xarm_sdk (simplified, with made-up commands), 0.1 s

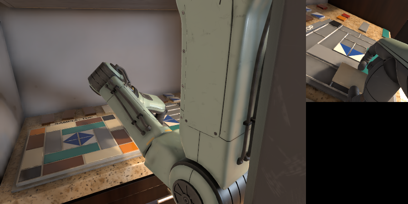R 471 -56 33, 28 -11 -96, 4 -99 12, 26, tips 22 25 130, 23 85 131, 8 54 76, -14 52 68. Base. Camera -129 171 341, 88 -36 -32, -39 -92 -3
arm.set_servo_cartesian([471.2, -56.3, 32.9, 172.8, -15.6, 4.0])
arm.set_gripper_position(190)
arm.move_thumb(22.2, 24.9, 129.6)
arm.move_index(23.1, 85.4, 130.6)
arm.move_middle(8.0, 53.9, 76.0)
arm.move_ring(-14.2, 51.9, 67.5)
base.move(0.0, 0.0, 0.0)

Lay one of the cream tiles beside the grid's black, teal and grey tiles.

arm.set_servo_cartesian([471.3, -56.3, 31.6, 172.5, -15.3, 3.8])
arm.set_gripper_position(76)
arm.move_thumb(22.8, 36.5, 125.7)
arm.move_index(24.6, 74.2, 126.4)
arm.move_middle(8.0, 53.5, 76.2)
arm.move_ring(-13.7, 51.2, 67.8)
